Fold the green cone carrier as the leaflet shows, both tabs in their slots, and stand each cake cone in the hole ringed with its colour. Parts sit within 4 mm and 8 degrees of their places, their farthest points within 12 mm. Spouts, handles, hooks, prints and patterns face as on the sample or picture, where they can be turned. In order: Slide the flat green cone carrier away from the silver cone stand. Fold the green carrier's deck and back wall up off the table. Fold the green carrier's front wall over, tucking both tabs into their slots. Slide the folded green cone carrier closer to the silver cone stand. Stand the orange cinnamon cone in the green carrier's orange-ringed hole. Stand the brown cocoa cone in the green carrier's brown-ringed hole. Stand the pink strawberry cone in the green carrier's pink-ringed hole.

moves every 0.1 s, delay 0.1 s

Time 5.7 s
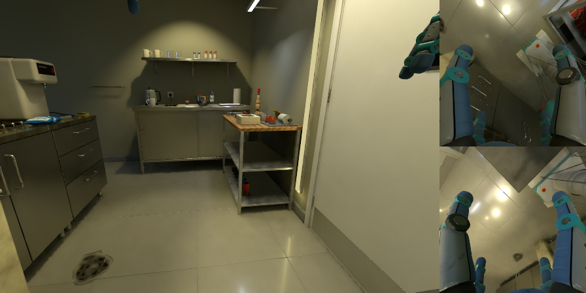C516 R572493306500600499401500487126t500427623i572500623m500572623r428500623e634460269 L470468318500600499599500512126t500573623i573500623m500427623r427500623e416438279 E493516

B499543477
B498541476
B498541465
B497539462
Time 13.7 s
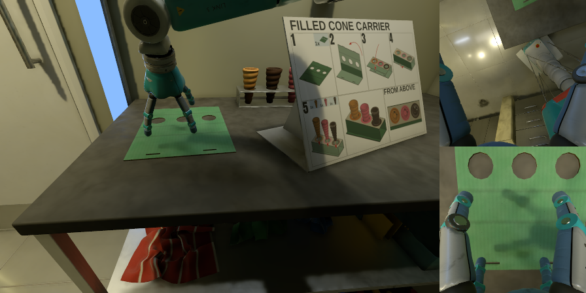C532 R471546359496595532579523444126t500427623i572500623m500572623r428500623e543479331 L437461299500600500586500550126t500605599i604500600m500396600r396500600e402432240 E470532

hold
hold
hold
R501497499
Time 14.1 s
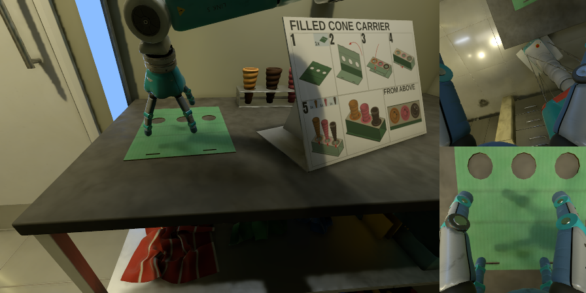C532 R471546359495595532579523443126t500427623i572500623m500572623r428500623e543479331 L437461299500600500586500550126t500605599i604500600m500396600r396500600e402432240 E470532

hold
hold
hold
R504506501
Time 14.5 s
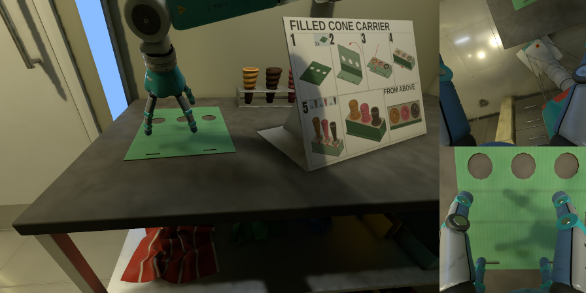C532 R471546359495595532579523443126t500427623i572500623m500572623r428500623e543479331 L437461299500600500586500550126t500605599i604500600m500396600r396500600e402432240 E470532

R507514503
R507516503
R505513502501499500500
R502510501
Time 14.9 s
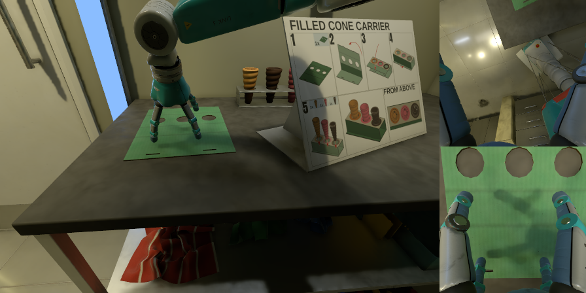C532 R473552360496595532579523443126t500427623i572500623m500572623r428500623e545482331 L437461299500600500586500550126t500605599i604500600m500396600r396500600e402432240 E470532

R501510499500500500500
R501509499
R501509498
R503509494
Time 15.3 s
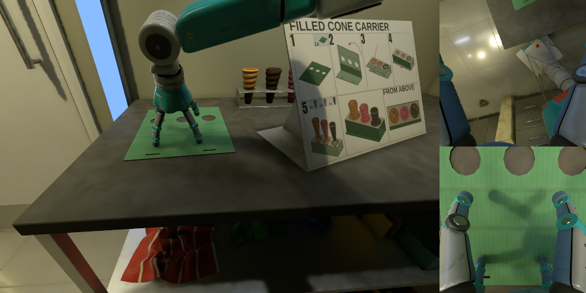C531 R473555361495595532579523444126t500427623i572500623m500573623r428500623e544484331 L437461299500600500586500550126t500605599i604500600m500396600r396500600e402432241 E470532

R505509487500499500500 L500499501
R508509478501498500500
R511509473501497500500
R513509469501496500500m500502499
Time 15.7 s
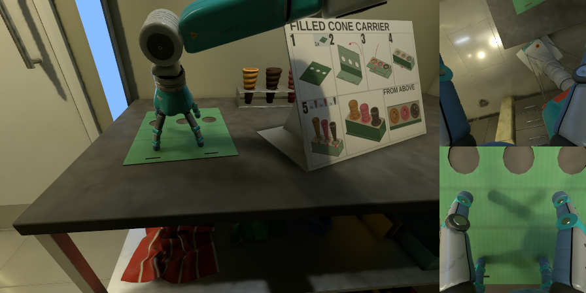C531 R475554354494595531581523446126t500427623i572500623m500571624r427500623e548484332 L437461299500600500586500550126t500605599i604500600m500396600r396500600e402432240 E470532

R515509467501497500500m500503499
R515509466501497500500
R515509467501497500500m500505499 L501500500500499500500
R514509469502497500500m500505498e508503501 L501508501500496501500e499499498
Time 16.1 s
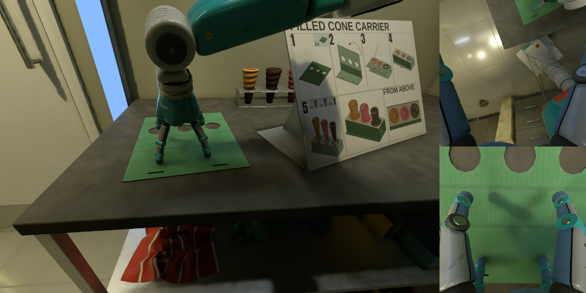C531 R480554341493595530584522450126t500427623i572500623m500572624r427500623e553483333 L437461299500600500586500551126t500605599i604500600m500396600r396500600e402432240 E470532

R512509473502497500500e506503500 L501518503501492501500e498498497
R510509479m500502499e504504500 L502526505501487502500e497502499
R508507486502498499500 L502532507501484502500
R505499492m500498501 L502535508501483502500
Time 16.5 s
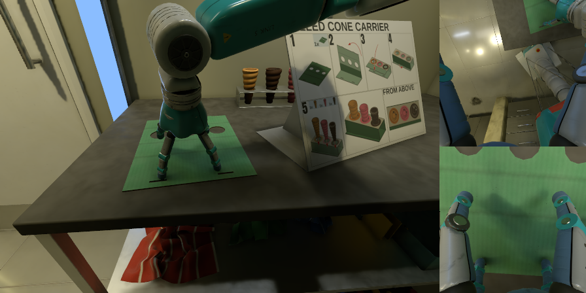C531 R484555332492595530586522453126t500427623i572500623m500578621r426500622e555483334 L438473301498600501576501565126t500605599i604500600m500396600r396500600e401434241 E470532

R502487497m500496502r502500501 L502535507501483502500
R499475503500497500500m500496502 L503534506501483503500
R497471508498493499500 L503535505501483503500
R495482514497488497500 L503535506502483502500
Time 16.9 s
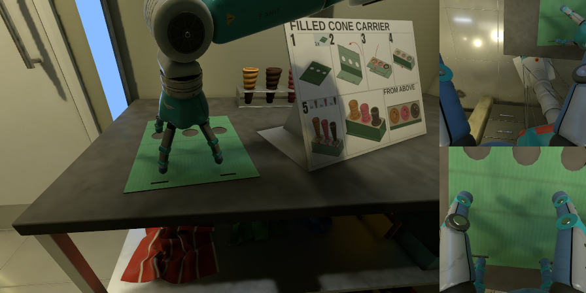C531 R484547333491595529588521458126t500427623i572500623m500573623r428500623e557478334 L439489304493600501556503583126t500605599i604500600m500396600r396500600e401439244 E470532

R492494518495485496500 L502535506501483502500
R491500519494484496500 L502535506501483502500
R491501519494483496500 L503535506501483502500
R492501519495483496500 L503534506501483503500
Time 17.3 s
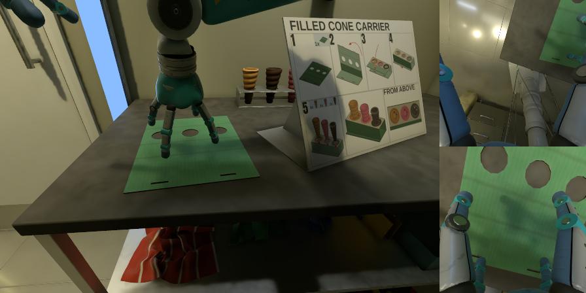C532 R480546341492598519597512479126t500427623i572500623m500573623r428500623e555476334 L439505307490600500532503595126t500605599i604500600m500396600r396500600e403446248 E470532

R492501519495483496500 L502535506501482503500
R492501518494483496500 L502535507502483502500
R492501518494483496500 L502535506502483502500
R492501518495483495500 L502535506501483503500
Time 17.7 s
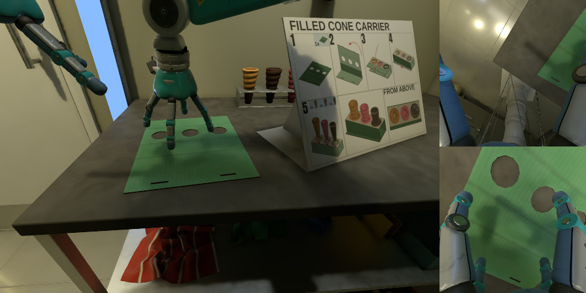C532 R476548350494600508600505503126t500427623i572500623m500573623r428500623e549478333 L440521310487599499506502600126t500605599i604500600m500396600r396500600e406454252 E470532

R493501517495484495500 L503536506501483503500
R494500514495486496500 L503540506501484502500
R495500511497489498500 L502543504501486502500
R497499506499493499500 L501544502501490502500
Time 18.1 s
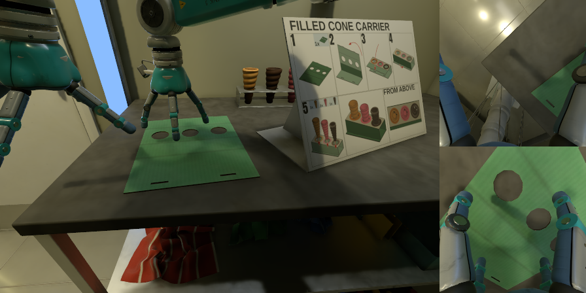C532 R473549356499600500597500524126t500427623i572500623m500573623r428500623e540480330 L441540313484599496481501598126t500605599i604500600m500396600r396500600e412465257 E470532

L501541501501494501500
R500498499500500500500 L501532499501496500500
R501499499 L500521499
L500509499
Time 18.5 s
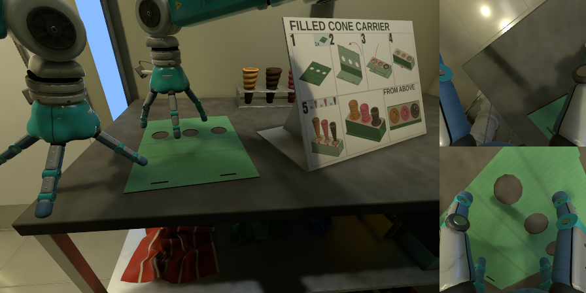C532 R473548357500600500597500526126t500427623i572500623m500573623r428500623e539480330 L441554313483599495474500597126t500605599i604500600m500396600r396500600e414474258 E470532

hold
hold
hold
L500498500
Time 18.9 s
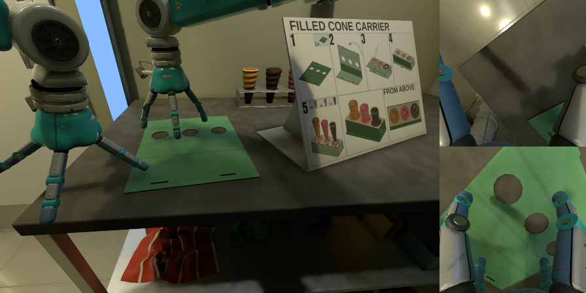C532 R473549357500600500597500526126t500427623i572500623m500573623r428500623e539480330 L441555313483599496475500597126t500605599i604500600m500396600r396500600e414474258 E470532

hold
Ri502500499r498500499
Ri508500496r492500496
Ri516500491r488500494
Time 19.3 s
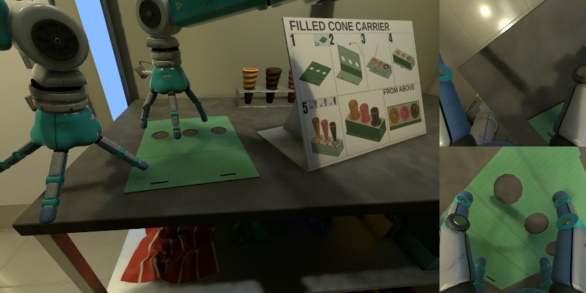C532 R473549357500600500597500526126t500427623i573500623m500573623r427500623e539480330 L441555313483599496475500597126t500605599i604500600m500396600r396500600e415474258 E470532

Ri516500491r481500488
Ri515500490r484500490
Ri511500492r488500491
hold
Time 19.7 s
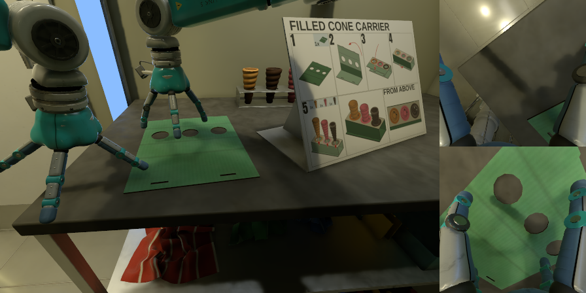C532 R473549357500600500597500526126t500427623i593500611m500573623r407500611e539480330 L441555313483599496475500597126t500605599i604500600m500396600r396500600e415474258 E470532

Rr497500497
hold
R500500500t500508500m500492500 L500499503
R499502502500501500500t500512500m500488500 L498500509500502500500
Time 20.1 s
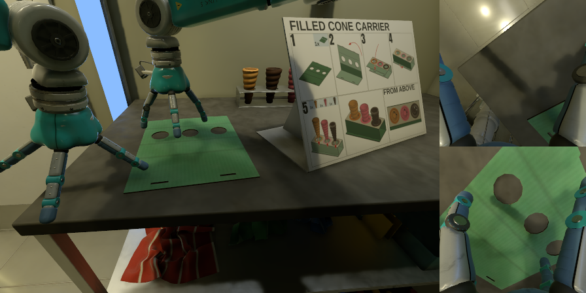C532 R473549357500600500597500526126t500428623i597500608m500572624r404500609e539480330 L441555314483599496475500597126t500605599i604500600m500396600r396500600e415474258 E470532

R499505504500502500500t500511499m500490499 L496501516500504500500
R499505504t500509499m500491499 L494502523500505500500
R499505504500501500500t500507500m500490500 L495504520500505500500
R499505504500502500500t500505500m500488500 L498507511
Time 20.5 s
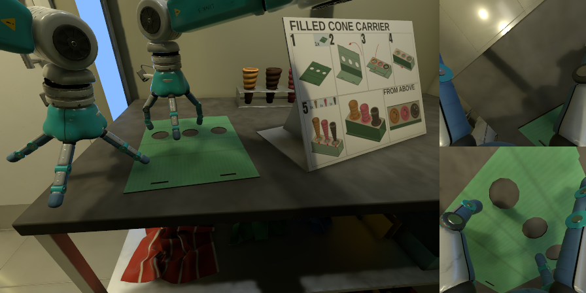C532 R472552359500600500597500524100t500443623i597500608m500557623r404500608e536482329 L439557322484599496481501598126t500605599i604500600m500396600r396500600e422479261 E470532

R499505503t500505500m500488500 L499506504501501501500
R499505503500501500500t500506500m500489499 L500503501501501501500
R500504504501502500500t500507500m500488495
R500504504501502500500t500508500m500488491
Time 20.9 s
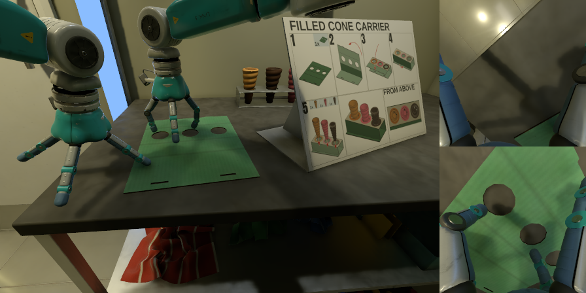C532 R472554361500600500598500521078t500450623i597500608m500542622r404500608e534484327 L439559324483598497483500599126t500605599i604500600m500396600r396500600e424481261 E470532

R499505504500502500500t500508499m500488489 L500498499
R499506504t500508497m500496495
R499505503500501500500t500509494m500496496
R499505502500502500500t500510491m500498498
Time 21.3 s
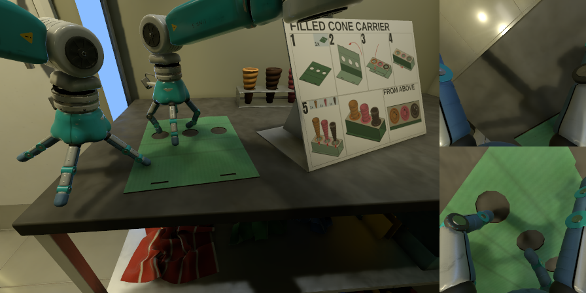C532 R471557363500600500598500519059t500459621i597500608m500532613r404500608e532485326 L439559324483598497483500599126t500605599i604500600m500396600r396500600e424481261 E470532

R500506502t500509494m500498499
R500508501t500507499i498500501m500492496r501500502
R500508501t500499500i499500500m500500499r499500500
R500508500t500500496i501500499m500501500
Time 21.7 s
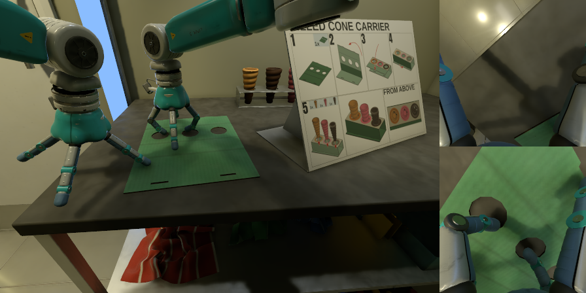C532 R471561364500600500598500518044t500470615i595500610m500527610r404500609e529488324 L439559324483598497483500599126t500605599i604500600m500396600r396500600e424481261 E470532

R501506499t500508496i502500499m500495501 L500500499
Rt500509498m500489501 L500504499
Rt500508500m500489500 L500509499
Rt500507501m500489501 L499512498
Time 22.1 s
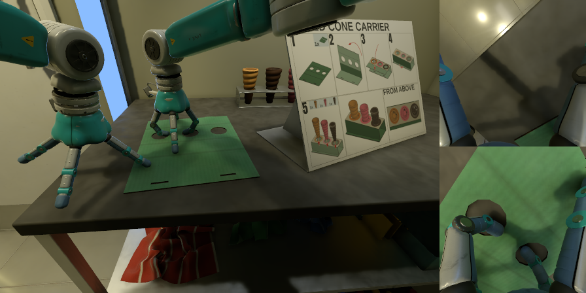C531 R471562364500600500598500518030t500477611i597500608m500520611r404500608e528489323 L438560324483599498483499599126t500605599i604500600m500396600r395500599e424482261 E470532

Rt500503499i499500501m500498498r501500501 L497516497
Rt500507495i497500503m500492493r503500503 L497520497
R501500500502500500500t500510492i494500505m500487489r506500505 L497521496
R501494500506500501500i493500505r507500506
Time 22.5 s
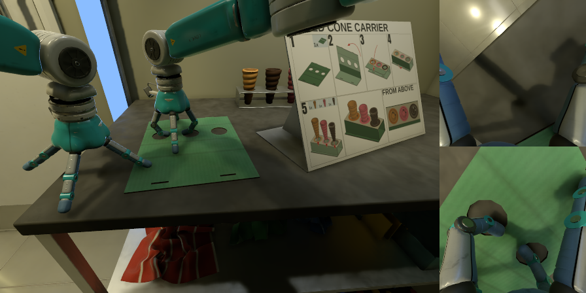C531 R471562364500600501598500518029t500477611i595500610m500520611r405500609e527489323 L438563325490599500483498599126t500605599i604500600m500396600r394500598e423484261 E470532

R501490499508500501500t500512493i494500505m500484490
R501489499510500501500i495500504
R501489498510500501500i495500504r507500506 Lr501500501
R501490498509500502500i494500504 Lr501500502
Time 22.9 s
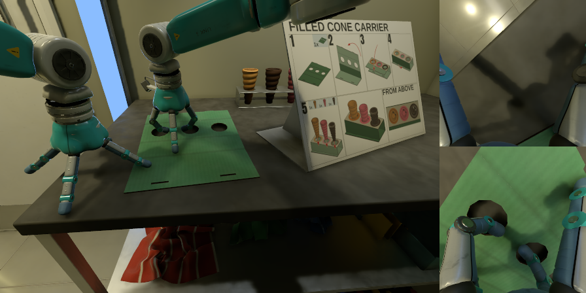C531 R471558364498599515598500517029t500478612i592500612m500520612r406500611e536484329 L438564325492600501484498599126t500605599i604500600m500396600r394500598e421485260 E470532

R501492499506500501500
hold
R500498500501500500500 Lr502500502
Lr502500503
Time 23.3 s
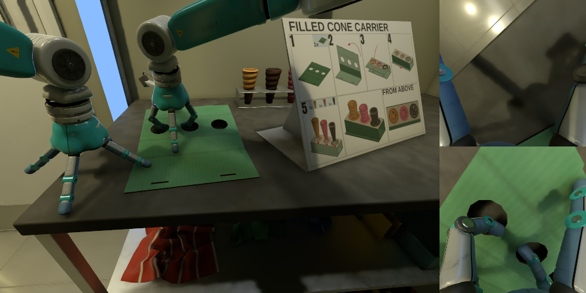C531 R471557364497598521598500517029t500478612i591500613m500520612r407500611e538483330 L438564325493600501484498599126t500605599i604500600m500396600r394500598e421485260 E470532

Rt500512492i494500504r507500505
R500496500503500501500
R501492498508500502500
R501488496512500502500r505500504
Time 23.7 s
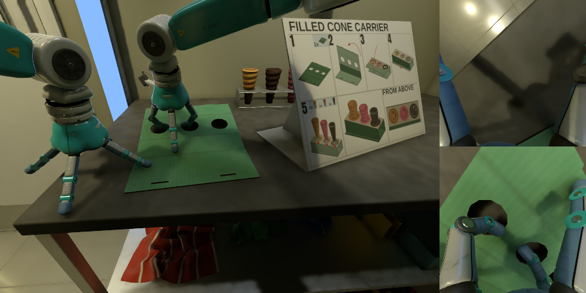C531 R471555363495596526598500517029t500478612i590500614m500520612r407500611e540481331 L438564325493600501484498599126t500605599i604500600m500396600r394500598e421485260 E470532

R501485495515500502500 Lr503500504
R501484494517500503500
R502484493518500503500
R502485492518500503500
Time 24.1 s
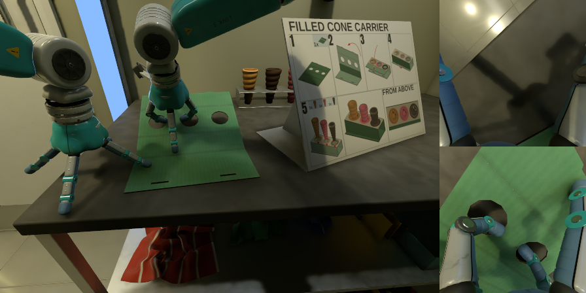C531 R471550361492589545598500517029t500478612i590500614m500520612r407500611e543477332 L438563325493600501484498599126t500605599i604500600m500396600r394500598e421485260 E470532

R502486491517500503500r506500505
R502487491517500503500
R502488490517500503500 Lr504500505
R502488489517500503500r508500506
